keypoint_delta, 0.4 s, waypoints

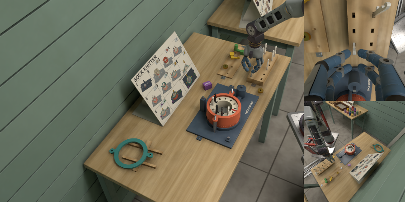R 399 1228 1358, 0 100 -1, 85 -1 -52, 13, tips 19 -15 147, 18 15 147, -18 14 147, -18 -14 146. Camera 1335, -7 72 69, 99 10 0

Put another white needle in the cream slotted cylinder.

R500501500506499497494500504t500504500i500496500m500495500r500503500
